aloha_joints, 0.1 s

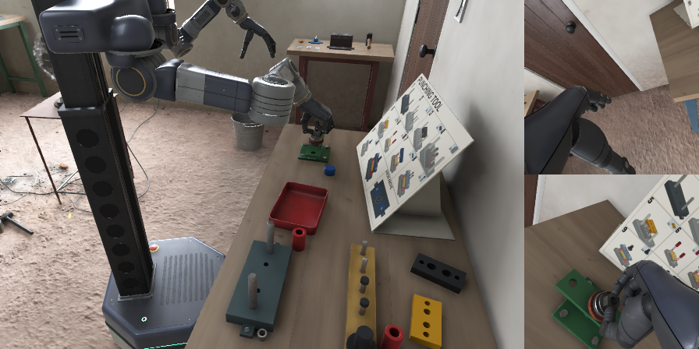R joints 17 82 -96 85 46 -79 87, 564 -40 892, 0 0 -100, 98 -21 0, 8, tips 17 30 106, 18 63 107, 7 43 71, -10 40 63, -21 39 57. L joints 78 73 -54 116 70 -96 24, 425 337 1052, 0 0 -100, -100 0 0, 96, tips 15 12 123, 21 -106 124, 4 -106 125, -13 -107 122, -28 -104 102. Torso joints 550. Base. Camera 227 -1031 1425, 13 82 -55, 99 -15 0
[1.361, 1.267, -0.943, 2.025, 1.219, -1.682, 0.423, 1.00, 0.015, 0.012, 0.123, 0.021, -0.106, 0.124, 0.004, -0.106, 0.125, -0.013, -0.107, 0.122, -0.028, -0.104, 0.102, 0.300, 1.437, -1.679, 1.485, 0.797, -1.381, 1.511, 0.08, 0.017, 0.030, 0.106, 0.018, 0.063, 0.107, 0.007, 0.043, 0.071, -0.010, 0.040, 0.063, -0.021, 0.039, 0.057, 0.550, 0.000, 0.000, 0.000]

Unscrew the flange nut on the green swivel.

[1.360, 1.271, -0.939, 2.022, 1.222, -1.684, 0.422, 1.00, 0.015, 0.012, 0.123, 0.021, -0.106, 0.124, 0.004, -0.106, 0.125, -0.013, -0.107, 0.122, -0.028, -0.104, 0.102, 0.437, 1.460, -1.703, 1.536, 0.896, -1.077, 1.084, 0.00, 0.020, 0.052, 0.095, 0.022, 0.042, 0.095, 0.006, 0.043, 0.069, -0.010, 0.040, 0.061, -0.020, 0.039, 0.055, 0.549, 0.000, 0.000, 0.000]
